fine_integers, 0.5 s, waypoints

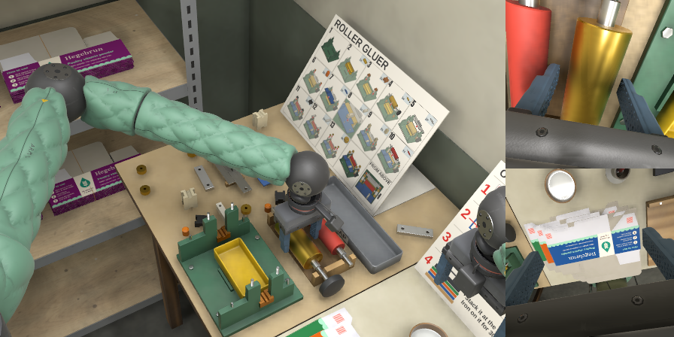R 752 2 303, 0 0 -100, 0 -100 0, 110. L 717 386 43, 0 0 -100, -100 0 0, 65. Base. Camera 226 -247 1103, 35 59 -73, 87 -49 1
75195,220,30274,31394,0,-38,11000,71650,38647,4320,22186,-22211,64,6477,0,0,0

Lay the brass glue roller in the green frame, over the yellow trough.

75148,207,30319,31398,-2,-31,11000,71585,38598,3621,22199,-22198,58,2478,-4,-6,0
